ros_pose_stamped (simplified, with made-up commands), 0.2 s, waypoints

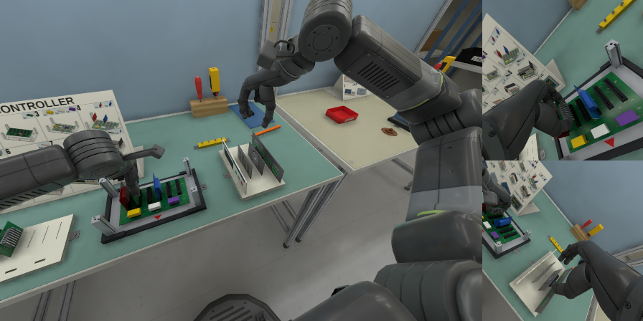R 442 -220 271, 0 0 -100, 94 34 0, 46, tips 15 16 124, 24 77 125, 6 78 125, -10 40 66, -21 40 60. L 505 128 78, -7 11 -99, -100 -2 7, 21, tips 16 -22 124, 15 -71 125, 7 -45 62, -10 -43 56, -22 -41 51. Base. Camera 99 -33 502, 65 -29 -70, -38 -92 2
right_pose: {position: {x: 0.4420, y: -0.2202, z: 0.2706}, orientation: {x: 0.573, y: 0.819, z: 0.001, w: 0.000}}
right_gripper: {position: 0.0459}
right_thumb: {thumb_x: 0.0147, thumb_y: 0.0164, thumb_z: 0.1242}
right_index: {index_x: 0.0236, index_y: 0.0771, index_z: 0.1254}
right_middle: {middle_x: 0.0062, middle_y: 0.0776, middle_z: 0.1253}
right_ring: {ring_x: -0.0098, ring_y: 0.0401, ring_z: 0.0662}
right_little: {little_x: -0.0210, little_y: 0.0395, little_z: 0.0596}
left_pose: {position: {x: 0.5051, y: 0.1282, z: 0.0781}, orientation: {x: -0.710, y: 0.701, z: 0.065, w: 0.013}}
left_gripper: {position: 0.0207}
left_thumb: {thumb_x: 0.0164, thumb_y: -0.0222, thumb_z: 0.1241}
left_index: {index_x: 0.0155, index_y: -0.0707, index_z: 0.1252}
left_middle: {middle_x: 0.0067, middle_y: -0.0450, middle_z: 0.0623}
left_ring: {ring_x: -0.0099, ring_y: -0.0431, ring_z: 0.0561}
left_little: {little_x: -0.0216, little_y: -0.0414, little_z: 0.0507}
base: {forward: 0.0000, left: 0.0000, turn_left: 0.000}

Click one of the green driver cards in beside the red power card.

right_pose: {position: {x: 0.4420, y: -0.2202, z: 0.2705}, orientation: {x: 0.573, y: 0.819, z: 0.001, w: 0.001}}
right_gripper: {position: 0.0457}
right_thumb: {thumb_x: 0.0147, thumb_y: 0.0167, thumb_z: 0.1242}
right_index: {index_x: 0.0236, index_y: 0.0770, index_z: 0.1254}
right_middle: {middle_x: 0.0061, middle_y: 0.0778, middle_z: 0.1253}
right_ring: {ring_x: -0.0099, ring_y: 0.0401, ring_z: 0.0657}
right_little: {little_x: -0.0208, little_y: 0.0395, little_z: 0.0598}
left_pose: {position: {x: 0.5033, y: 0.1276, z: 0.0761}, orientation: {x: -0.711, y: 0.701, z: 0.055, w: 0.022}}
left_gripper: {position: 0.0051}
left_thumb: {thumb_x: 0.0190, thumb_y: -0.0501, thumb_z: 0.1151}
left_index: {index_x: 0.0193, index_y: -0.0419, index_z: 0.1154}
left_middle: {middle_x: 0.0067, middle_y: -0.0442, middle_z: 0.0628}
left_ring: {ring_x: -0.0100, ring_y: -0.0433, ring_z: 0.0560}
left_little: {little_x: -0.0213, little_y: -0.0414, little_z: 0.0507}
base: {forward: 0.0000, left: 0.0001, turn_left: 0.000}
